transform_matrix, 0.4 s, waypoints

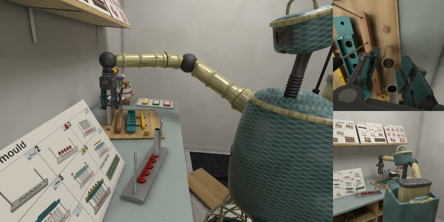R 871 -58 142, 0 0 -100, 100 10 0, 46. Base. Camera 282 745 474, 28 -89 -35, -94 -33 8
matrix: -0.096 0.995 0.003 0.871 0.995 0.096 0.004 -0.058 0.003 0.003 -1.000 0.142; gripper: 0.046
base: 0.000 0.000 0.000

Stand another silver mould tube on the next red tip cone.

matrix: -0.097 0.995 0.003 0.871 0.995 0.097 0.005 -0.057 0.005 0.004 -1.000 0.111
